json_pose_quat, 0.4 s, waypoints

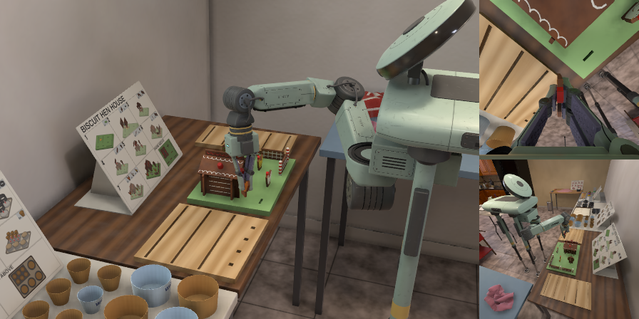R 578 -24 113, -12 13 -98, -75 -66 1, 6. Base. Camera 116 1370 926, 29 -85 -45, -95 -33 1
{"arm": {"position": [0.578, -0.024, 0.113], "rotation": [0.034, -0.909, 0.409, 0.081], "gripper": 0.006}, "base": [0.000, 0.000, 0.000]}

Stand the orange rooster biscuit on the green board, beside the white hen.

{"arm": {"position": [0.561, -0.066, 0.105], "rotation": [0.052, -0.796, 0.599, 0.071], "gripper": 0.008}}
